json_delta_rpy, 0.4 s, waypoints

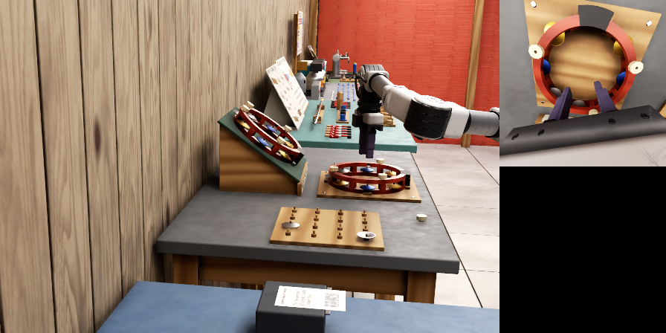R 653 -171 106, 1 -1 -100, -29 96 -1, 42. Base. Camera 843 1645 490, 8 -97 -23, -100 -9 1

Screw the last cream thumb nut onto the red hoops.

{"arm": {"position": {"x": -22.0, "y": 59.3, "z": -2.0}, "rotation": {"roll": 0.0, "pitch": -0.1, "yaw": 24.3}}, "base": {"forward": -0.3, "left": -0.1, "turn_left": 0.0}}
